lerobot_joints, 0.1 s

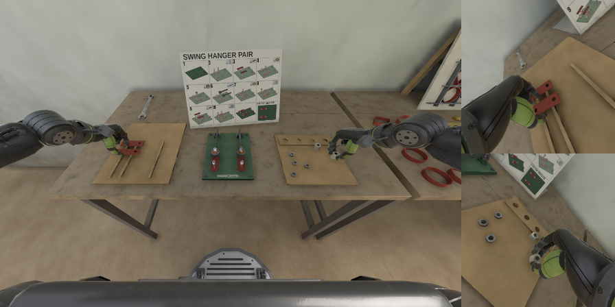R joints 106 84 -112 111 79 -48 16, 457 -383 35, 0 -1 -100, 97 25 -1, 13, tips 16 31 124, 24 59 125, 6 60 126, -10 43 56, -22 42 51. L joints 112 81 -119 109 68 -48 38, 483 399 36, 3 0 -100, -100 0 -3, 21, tips 15 -21 125, 15 -72 125, 6 -43 74, -10 -40 66, -21 -39 60. Torso joints 328. Base. Head 0 50. Camera 98 0 463, 64 0 -77, 0 -100 0
{"right_j1.pos": 106.0, "right_j2.pos": 84.4, "right_j3.pos": -111.9, "right_j4.pos": 111.1, "right_j5.pos": 79.2, "right_j6.pos": -48.3, "right_j7.pos": 16.0, "right_grip.pos": 14, "right_thumb_x.pos": 15.6, "right_thumb_y.pos": 31.0, "right_thumb_z.pos": 124.1, "right_index_x.pos": 23.7, "right_index_y.pos": 58.9, "right_index_z.pos": 125.2, "right_middle_x.pos": 5.7, "right_middle_y.pos": 60.0, "right_middle_z.pos": 125.5, "right_ring_x.pos": -10.0, "right_ring_y.pos": 43.1, "right_ring_z.pos": 56.0, "right_little_x.pos": -21.9, "right_little_y.pos": 41.6, "right_little_z.pos": 51.0, "left_j1.pos": 111.7, "left_j2.pos": 81.1, "left_j3.pos": -119.3, "left_j4.pos": 109.5, "left_j5.pos": 67.6, "left_j6.pos": -48.3, "left_j7.pos": 37.6, "left_grip.pos": 22, "left_thumb_x.pos": 14.7, "left_thumb_y.pos": -21.4, "left_thumb_z.pos": 124.6, "left_index_x.pos": 15.2, "left_index_y.pos": -71.8, "left_index_z.pos": 125.2, "left_middle_x.pos": 5.9, "left_middle_y.pos": -43.2, "left_middle_z.pos": 74.0, "left_ring_x.pos": -9.9, "left_ring_y.pos": -39.9, "left_ring_z.pos": 66.2, "left_little_x.pos": -21.4, "left_little_y.pos": -38.9, "left_little_z.pos": 59.7, "t1.pos": 328.3, "forward.pos": 0.0, "left.pos": 0.0, "turn_left.pos": 0.0, "pan.pos": 0.0, "tilt.pos": 49.9}

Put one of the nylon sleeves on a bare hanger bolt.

{"right_j1.pos": 107.6, "right_j2.pos": 83.4, "right_j3.pos": -109.4, "right_j4.pos": 112.8, "right_j5.pos": 82.3, "right_j6.pos": -51.6, "right_j7.pos": 13.9, "right_grip.pos": 0, "right_thumb_x.pos": 15.5, "right_thumb_y.pos": 40.4, "right_thumb_z.pos": 121.4, "right_index_x.pos": 23.3, "right_index_y.pos": 55.8, "right_index_z.pos": 124.1, "right_middle_x.pos": 5.5, "right_middle_y.pos": 53.2, "right_middle_z.pos": 122.8, "right_ring_x.pos": -10.1, "right_ring_y.pos": 43.0, "right_ring_z.pos": 55.8, "right_little_x.pos": -21.5, "right_little_y.pos": 41.3, "right_little_z.pos": 51.4, "left_j1.pos": 111.7, "left_j2.pos": 81.1, "left_j3.pos": -119.3, "left_j4.pos": 109.5, "left_j5.pos": 67.6, "left_j6.pos": -48.3, "left_j7.pos": 37.6, "left_grip.pos": 22, "left_thumb_x.pos": 14.5, "left_thumb_y.pos": -21.2, "left_thumb_z.pos": 124.1, "left_index_x.pos": 14.9, "left_index_y.pos": -72.0, "left_index_z.pos": 125.2, "left_middle_x.pos": 5.8, "left_middle_y.pos": -43.1, "left_middle_z.pos": 74.1, "left_ring_x.pos": -9.9, "left_ring_y.pos": -39.9, "left_ring_z.pos": 66.3, "left_little_x.pos": -21.2, "left_little_y.pos": -39.0, "left_little_z.pos": 59.8, "t1.pos": 328.4, "forward.pos": -0.1, "left.pos": 0.1, "turn_left.pos": 0.0, "pan.pos": -0.1, "tilt.pos": 49.9}
